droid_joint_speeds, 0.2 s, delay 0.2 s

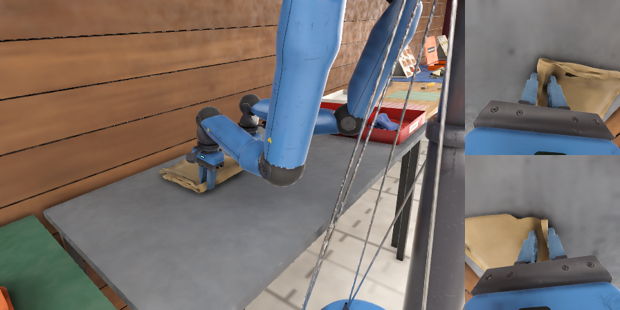R joints -19 12 91 -3 -93 -75, 529 -72 22, 19 1 -98, -98 -6 -19, 24. L joints -14 8 96 -3 -94 -74, 517 123 22, 19 1 -98, 98 6 19, 23. Torso joints 686. Base. Camera -192 689 458, 67 -65 -36, -72 -69 -8

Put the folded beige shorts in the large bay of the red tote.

[0.02, 0.05, -0.07, 0.00, 0.02, -0.02, 0.85, 0.01, 0.06, -0.06, 0.00, 0.00, -0.01, 0.86, 0.000, 0.000, 0.000, 0.00]
